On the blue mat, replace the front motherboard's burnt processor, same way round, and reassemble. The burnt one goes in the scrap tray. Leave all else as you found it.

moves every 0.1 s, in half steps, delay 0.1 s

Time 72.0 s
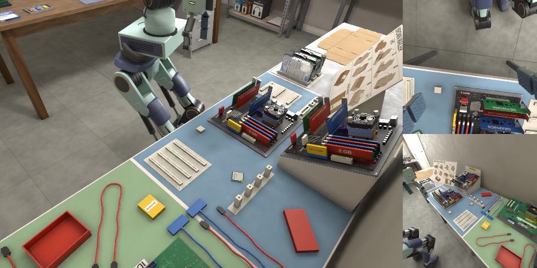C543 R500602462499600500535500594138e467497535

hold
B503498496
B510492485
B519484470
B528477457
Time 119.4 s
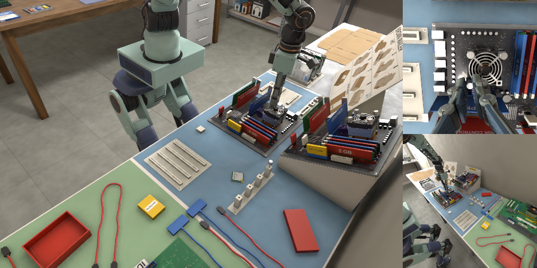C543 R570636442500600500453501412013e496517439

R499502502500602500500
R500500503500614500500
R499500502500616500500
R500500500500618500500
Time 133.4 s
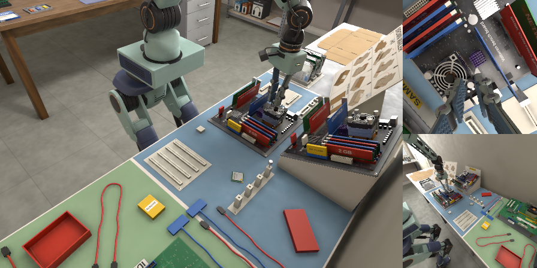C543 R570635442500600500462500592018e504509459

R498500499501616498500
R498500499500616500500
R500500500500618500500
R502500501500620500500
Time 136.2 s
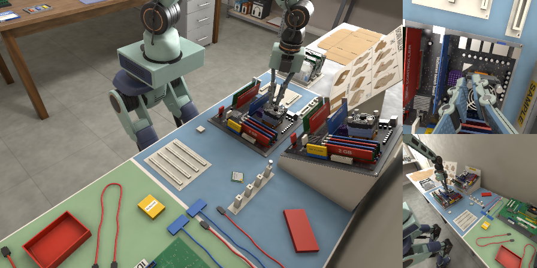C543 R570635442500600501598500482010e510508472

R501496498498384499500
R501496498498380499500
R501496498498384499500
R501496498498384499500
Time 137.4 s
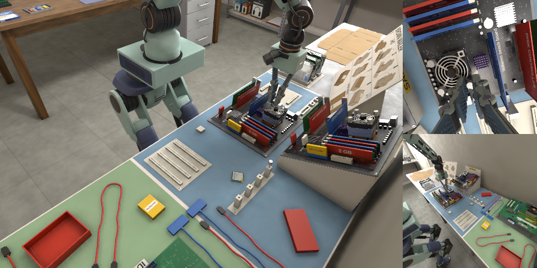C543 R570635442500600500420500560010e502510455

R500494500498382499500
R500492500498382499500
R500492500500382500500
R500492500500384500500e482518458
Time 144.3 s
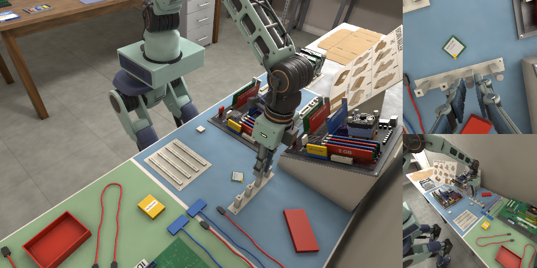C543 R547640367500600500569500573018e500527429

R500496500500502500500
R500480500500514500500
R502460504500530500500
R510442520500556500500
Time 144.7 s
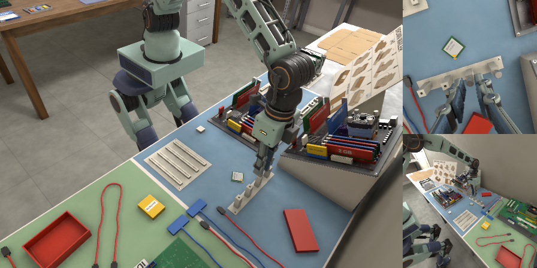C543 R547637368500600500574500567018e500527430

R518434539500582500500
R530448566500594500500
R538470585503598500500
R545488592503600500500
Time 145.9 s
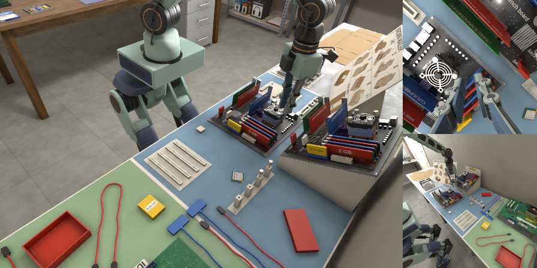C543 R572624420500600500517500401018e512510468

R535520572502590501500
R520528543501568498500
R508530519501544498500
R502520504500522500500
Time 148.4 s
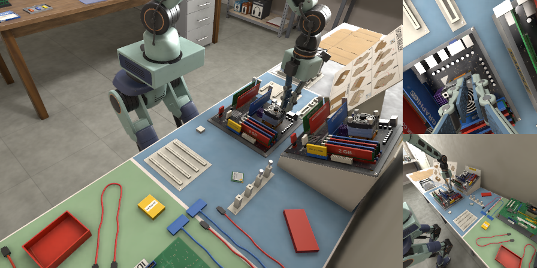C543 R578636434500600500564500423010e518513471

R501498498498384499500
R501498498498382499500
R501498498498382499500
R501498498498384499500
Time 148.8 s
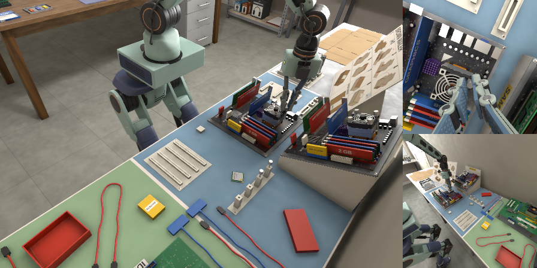C543 R578636434500600500600500502010e515513465

R501498498498384499500
R501498498498384499500
R501498498498384499500
R501498498498382499500e486506466
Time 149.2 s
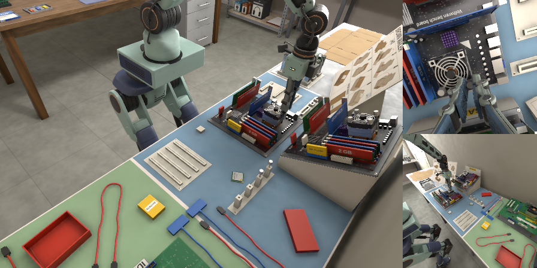C543 R578636434500600500561500579010e512513459

R503498500497382500500
R503498500498382499500
R503498500500384500500
R503498500500384500500
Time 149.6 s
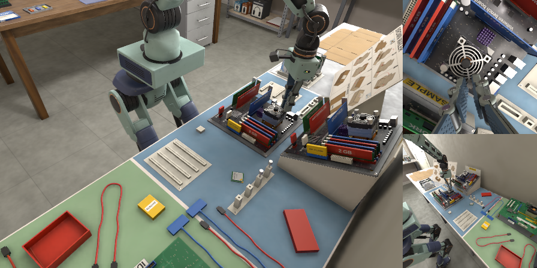C543 R578636434500600500477500597010e509514452

R503498500498382499500
R503498500498382499500
R503498500500382500500
R503498500500382500500e482518461
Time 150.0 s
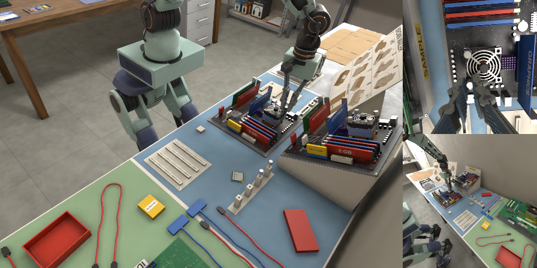C543 R578636434500600500410500544010e506517446

R502498501498380499500
R500498500500382500500
R500498500500384500500
R500498500500394500500
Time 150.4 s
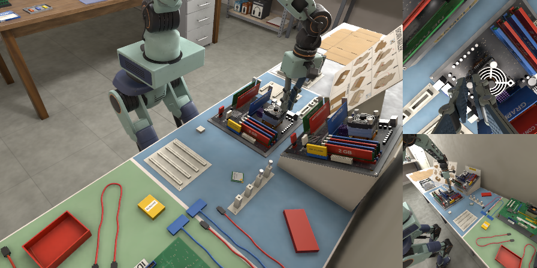C543 R579636434500600500410500457010e503521438

R500498500500412500500
R500498500500450500500
R500498500500484500500
hold
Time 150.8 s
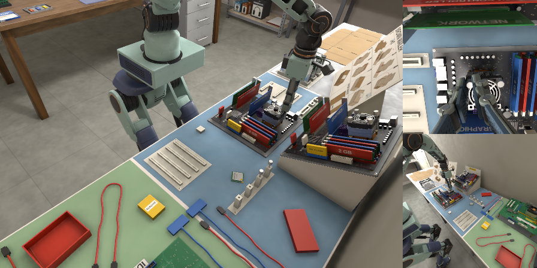C543 R579636434500600500452500412010e500524432

hold
R500498500500514500510
R500498500500534500508
R500498500500570500500
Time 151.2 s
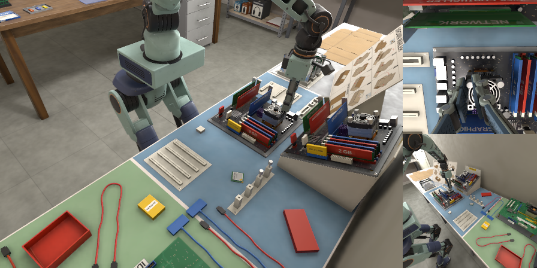C543 R579636434500600500450500414010e500524433

R500502500500602500500
R500500500500616500500
R499500502500616500500e514482531
R500500500500618500500
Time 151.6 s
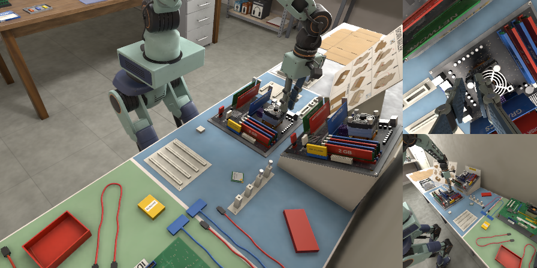C543 R579635434500600500407500464018e503520439

R500500500500618500500
R500500500501618498500
R500500500501618498500
R500500500500616500500
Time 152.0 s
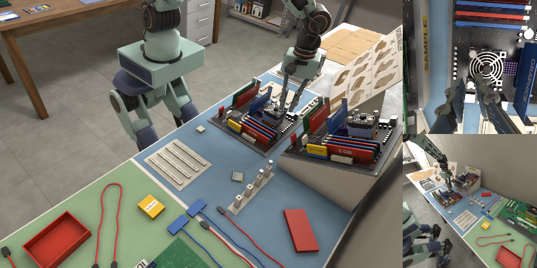C543 R579635434500600500414500551018e506516446

R502498501500616500500
R500500500500618500500
R498500499500616500500
R500500500501616498500
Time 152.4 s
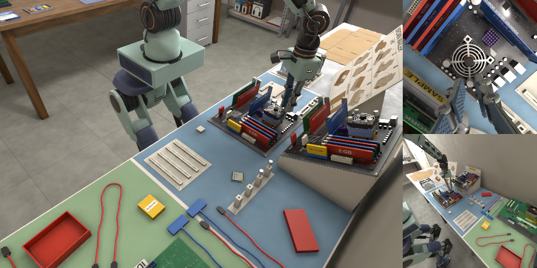C543 R579636434500600500486500599018e509514454

R500500500501620498500
R500500500502620501500
R500500500502616501500
R500500500500618500500
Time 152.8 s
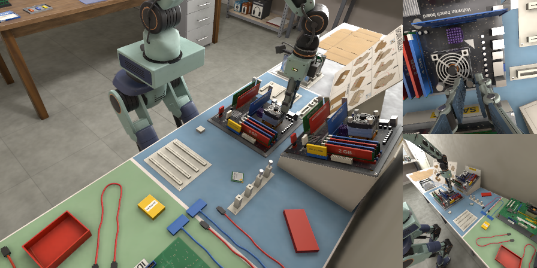C543 R579636434500600500568500574018e512513460

R500500500500616500500
R500500500500618500500
R500500500500616500500
R499500502501618498500
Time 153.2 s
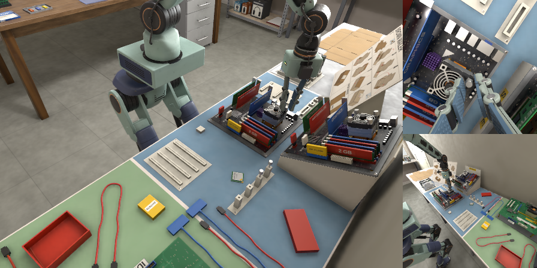C543 R579636433500600500600500494018e516513466

R499500502501618498500
R500500500500618500500
R500502500502618501500e511504521
R500502500502618501500
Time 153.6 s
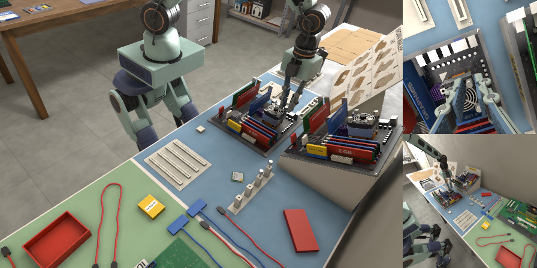C543 R578635434500600500558500418018e518513472

R498500499500618500500
R502498501500606500500
R500500500500586500482
R501500498500538500500
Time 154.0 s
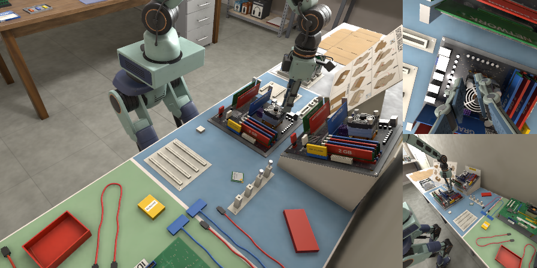C543 R578635434500600500476500403018e521514477

R500500500500484500500
R500500500500432500500
R500500500500398500500
R500500500497384500500
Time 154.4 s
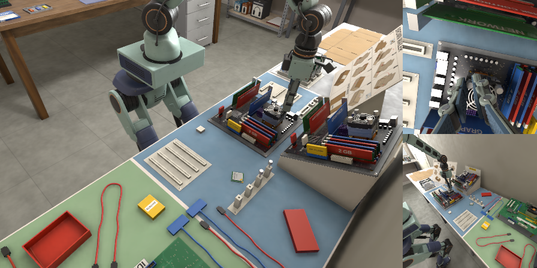C543 R579635434500600500481500402011e521514477

R498500499497380500500
R500500497500382500500
R500500497500382500500
R500500497498384499500
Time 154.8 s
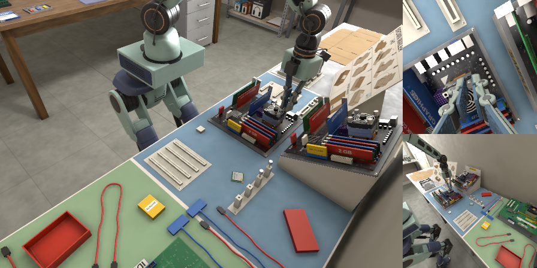C543 R579636434500600500564500423010e518513471

R500500497500382500500
R500500497500382500500
R501500496498382499500e484500468
R502500497498382499500
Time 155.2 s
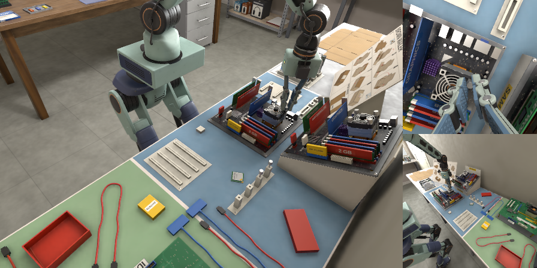C543 R578636434500600500600500501010e515513465

R502500497498384499500
R502500497498382499500
R502500497498382499500
R504500498498382499500
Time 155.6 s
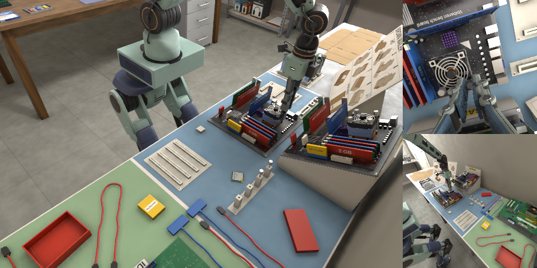C543 R578636434500600501561500579010e512513459

R504500498498382499500
R504500498498384499500
R504500498498382499500
R503500500498382499500e484510465
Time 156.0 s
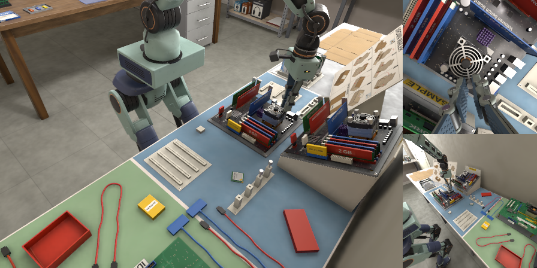C543 R578635434499600501477499597010e509514453

R503500500498382499500
R503500500498382499500
R502500501498382499500
R502500501498380499500
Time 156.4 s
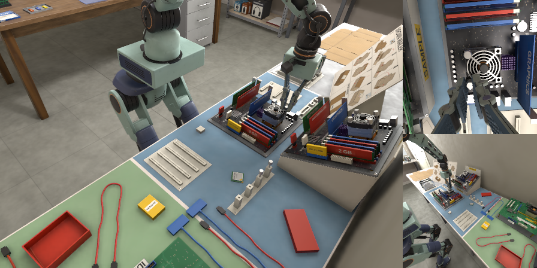C543 R578635434499600500410499544010e506517445

R502500501500382500500
R502500501500384500500
R502500501500386500500
R500500500502398501500e485526461
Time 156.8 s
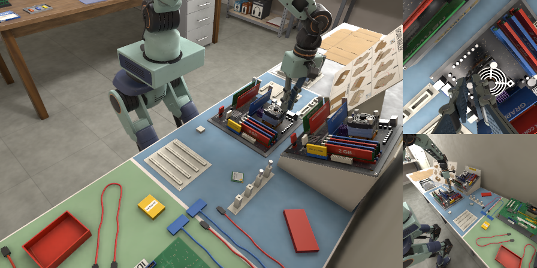C543 R579635434500600499410500456010e503520438

R500500500502414501500
R500500500500450500500
R500500500500482500500
hold
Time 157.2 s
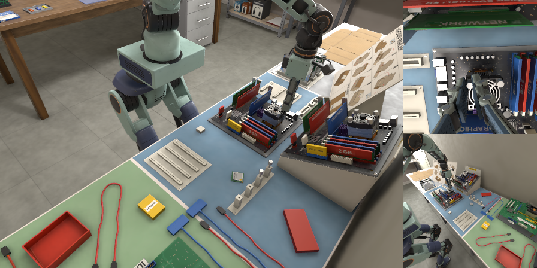C543 R579635434500600500452500412010e500524432

hold
R500500500500516500510
R500500500500536500508
R500500500500570500500
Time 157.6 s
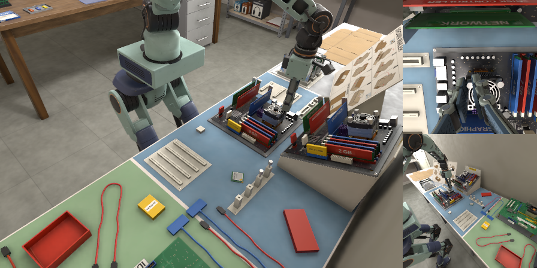C543 R579635434500600500449500414011e501524432

R500500500500600500500
R500500500500612500500
R500500500501616498500
R500498500501620498500
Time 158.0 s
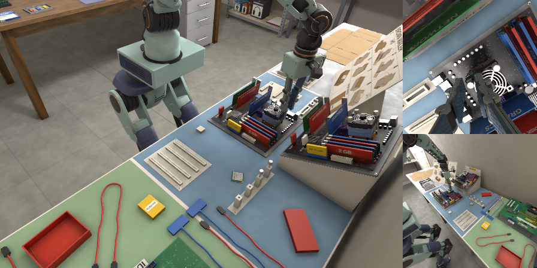C543 R579635434500600500407500464018e503520439

R499498502500616500500
R500500500500616500500
R500500500500618500500
R500500500500616500500
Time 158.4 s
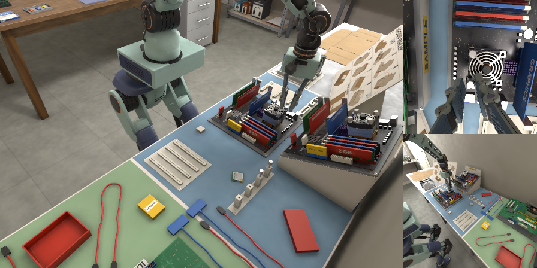C543 R579635434500600500414500551018e506516447

R500500500500618500500
R500500500501616498500
R500500500501616498500
R500500500500618500500
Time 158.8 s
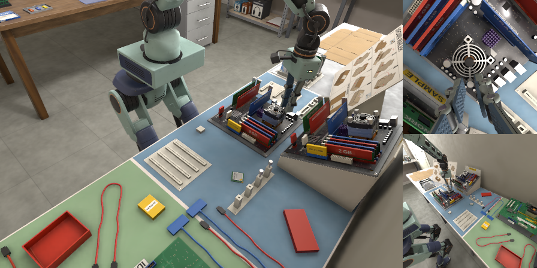C543 R579635434500600500485500599018e509514454

R500500500502616501500
R500498500500616500500
R500500500500616500500e509496522
R499500502501618498500
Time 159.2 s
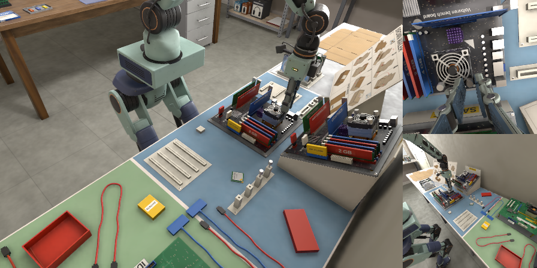C543 R579635434500600500568500573018e512513460

R498500499501618498500
R500500500502618501500
R502502501502616501500
R500502500500616500500
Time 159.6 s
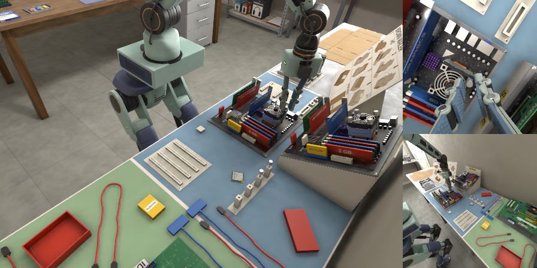C543 R578635434500600500600500504018e515513465

R500500500500616500500
R500500500500618500500
R500500500500618500500
R500500500500618500500
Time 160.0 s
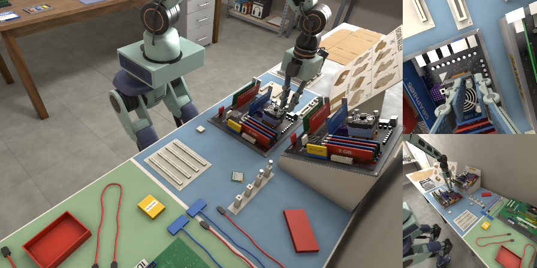C543 R579635433500600500558500418018e518513471

R500500500500614500500
R500500500500606500500
R500500500501586498482
R500500500500538500500
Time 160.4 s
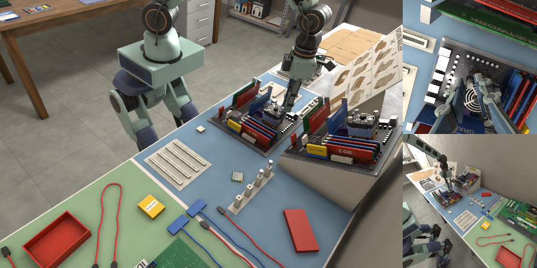C543 R579635433500600500476500403018e521514477

R500500500500482500500
R500500500500432500500
R500500500500400500500
R500500500500384500500
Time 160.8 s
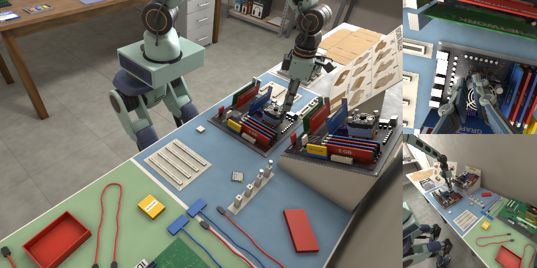C543 R579635434500600500481500402011e521514477

R498500499498384499500
R500500497498382499500
R500500497497380500500
R500500497497382500500e483498469
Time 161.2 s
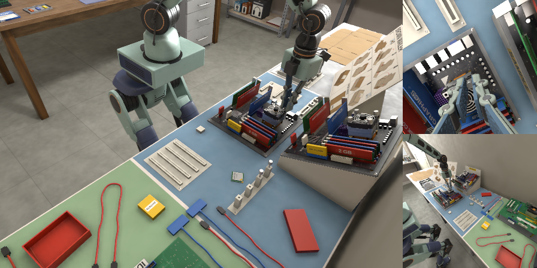C543 R579635434500600500564500423010e518513471

R500500497498382499500
R500500497500382500500
R502500497500382500500
R502500497498384499500
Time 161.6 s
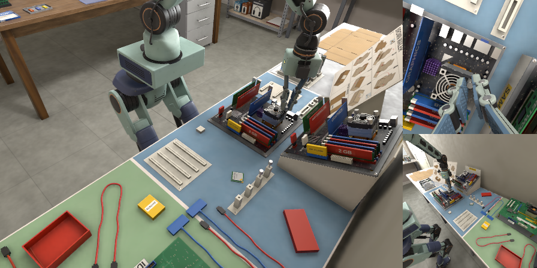C543 R578635434500600500600500502010e515513465

R502500497498382499500
R502500497498382499500
R502500497498382499500
R504500498498384499500
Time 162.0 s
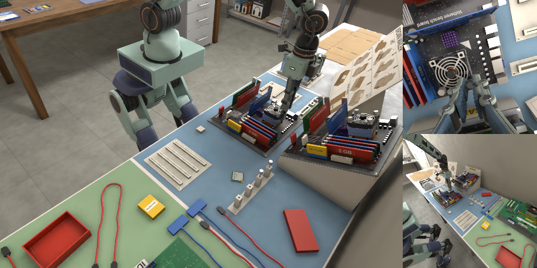C543 R578635434500600500561500579010e512513459

R504500498498382499500
R504500498498380499500
R504500498498382499500e484510465
R503500500498384499500
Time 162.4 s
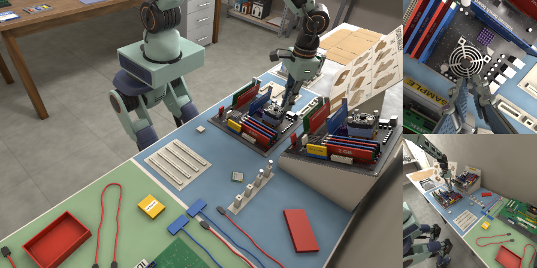C543 R578635434500600501476499597010e509514453

R503500500498382499500
R503500500498382499500
R503500500498380499500
R502500501500380500500
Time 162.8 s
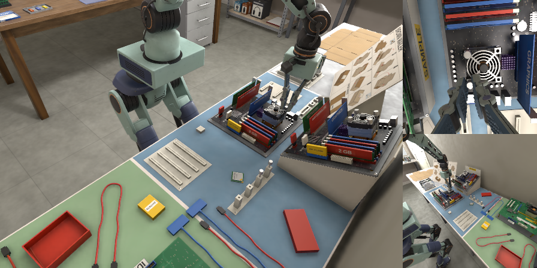C543 R578635434500600500410499544010e506517446

R502500501500384500500
R502500501500384500500
R502500501500384500500
R502500501500394500500e486524462
